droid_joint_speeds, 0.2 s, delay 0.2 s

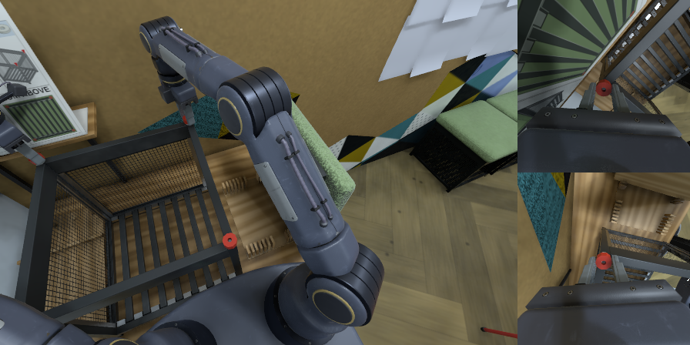R joints -29 58 -19 41 -3 88 91, 613 -36 407, 0 0 -100, -95 -30 0, 29. L joints 30 54 64 46 -68 99 -47, 614 360 409, 5 0 -100, -81 -59 -4, 29. Torso joints 578. Base. Camera 42 -25 881, 53 -22 -82, -38 -92 0

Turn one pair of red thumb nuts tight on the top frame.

[-0.13, 0.02, -0.34, 0.05, 0.26, -0.04, 1.89, 0.79, 0.03, 0.06, 0.18, 0.00, -0.16, 0.07, -1.97, 0.79, -0.001, 0.000, 0.000, 0.00]
